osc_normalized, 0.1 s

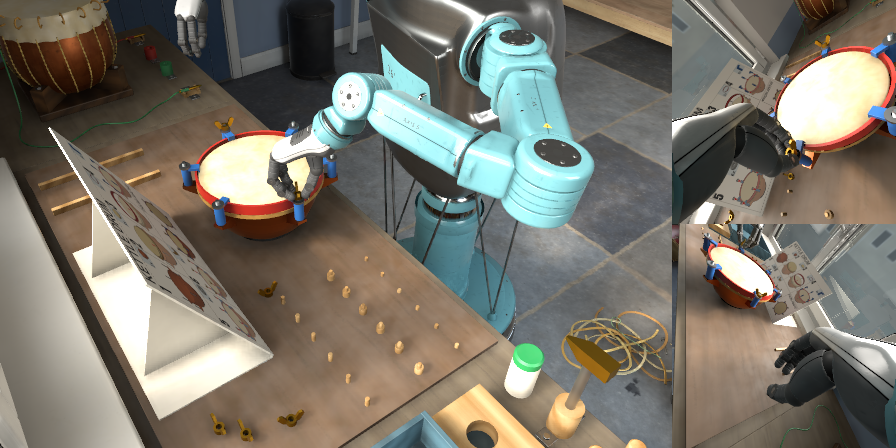R 502 -330 211, 0 0 -100, 62 78 0, 26, tips 15 26 125, 24 67 126, 6 67 125. L 471 195 169, 1 0 -100, -86 51 -1, 8, tips 16 -35 124, 24 -58 126, 7 -57 124. Base. Camera 727 934 790, -30 -68 -67, -91 41 -1

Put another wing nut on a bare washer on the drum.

[0.000, 0.000, 0.000, 0.000, 0.000, 0.000, 0.45, 0.000, 0.000, 0.000, 0.000, 0.000, 0.000, 0.000, 0.000, 0.000, 0.000, 0.000, 0.000, 0.000, 0.000, 0.000, 0.72, 0.001, 0.014, 0.002, -0.003, -0.016, 0.000, 0.000, -0.014, 0.001, 0.000, 0.000, 0.000]
